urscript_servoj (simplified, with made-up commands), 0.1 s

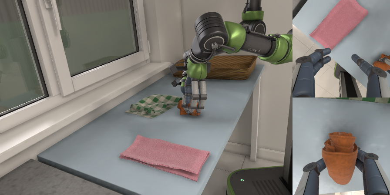R joints -29 -2 90 22 -53 145, 441 16 800, 0 0 -100, -55 -83 0, 15, tips 0 -16 143, 12 16 146, -12 16 145. L joints 20 -2 112 44 -105 89, 467 277 940, 17 0 -99, 16 -99 3, 51, tips 0 35 146, 12 -34 147, -12 -34 147. Torso joints 709. Base. Camera 555 957 1231, 7 -93 -35, -99 -3 -12
right: servoj([-0.5055, -0.0328, 1.5631, 0.3802, -0.9249, 2.5248])
right: rq_move(224)
right: set_thumb([0.000, -0.016, 0.143])
right: set_index([0.012, 0.016, 0.146])
right: set_middle([-0.012, 0.016, 0.145])
left: servoj([0.3574, -0.0356, 1.9625, 0.7739, -1.8322, 1.5616])
left: rq_move(151)
left: set_thumb([0.000, 0.035, 0.146])
left: set_index([0.012, -0.034, 0.147])
left: set_middle([-0.012, -0.034, 0.147])
set_torso([0.709])
set_base([0.000, 0.000, 0.0000])

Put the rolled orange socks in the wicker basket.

right: servoj([-0.5041, -0.0330, 1.5649, 0.3808, -0.9267, 2.5239])
right: rq_move(216)
right: set_thumb([0.000, -0.020, 0.145])
right: set_index([0.012, 0.017, 0.147])
right: set_middle([-0.012, 0.017, 0.146])
left: rq_move(150)
